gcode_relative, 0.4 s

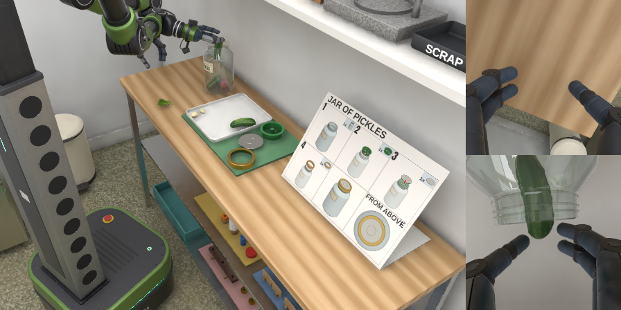R 656 -105 225, 85 -39 -34, 42 91 0, 32, tips 0 -25 145, 12 24 146, -12 24 146. L 559 165 78, 3 -27 -96, -100 3 -4, 60, tips 0 39 145, 12 -38 147, -12 -38 147. Base. Camera -541 -1151 934, 60 49 -63, 63 -78 -1

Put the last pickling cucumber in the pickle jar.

T1 G91 G1 X0.0 Y0.0 Z0.0 A0.0 B0.0 C0.0 S41.3
T1 M100 (thumb) 0.0 -0.9 0.0
T2 G91 G1 X0.0 Y0.0 Z0.0 A0.0 B0.0 C0.0 S60.6
